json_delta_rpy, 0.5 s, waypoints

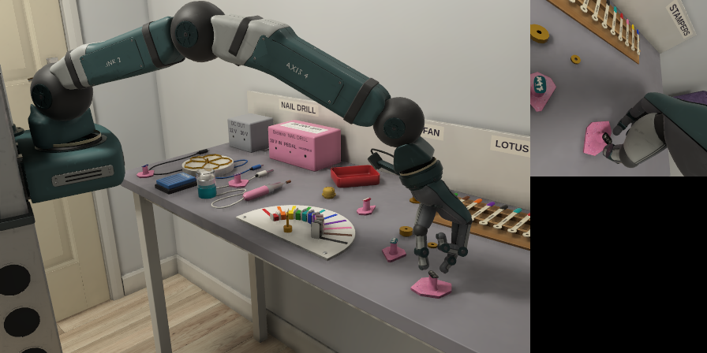R 505 -566 849, -33 -13 -93, 89 -38 -26, 10, tips 15 29 124, 15 64 125, 6 44 74. Base. Camera -68 -1092 1273, 44 84 -34, 88 -48 -5

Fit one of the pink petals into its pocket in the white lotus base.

{"arm": {"position": {"x": -2.0, "y": 2.7, "z": -21.6}, "rotation": {"roll": -0.4, "pitch": -0.1, "yaw": 0.3}, "index": {"index_x": -0.5, "index_y": -0.1, "index_z": 0.0}, "middle": {"middle_x": -0.1, "middle_y": -0.1, "middle_z": 0.0}}}
